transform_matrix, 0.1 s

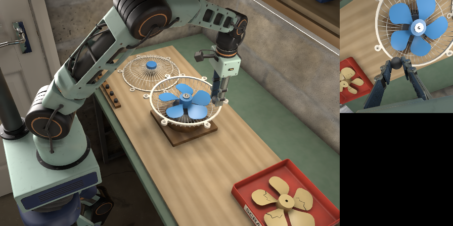R 554 -5 210, 1 0 -100, 18 98 0, 30. Base. Camera 6 -619 913, 36 61 -70, 88 -47 5
matrix: -0.983 0.183 0.009 0.554 0.183 0.983 -0.003 -0.005 -0.009 -0.002 -1.000 0.210; gripper: 0.030
base: 0.000 0.000 0.000

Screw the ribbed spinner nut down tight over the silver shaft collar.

matrix: -0.998 -0.069 0.001 0.527 -0.069 0.998 0.002 0.044 -0.002 0.002 -1.000 0.213; gripper: 0.000
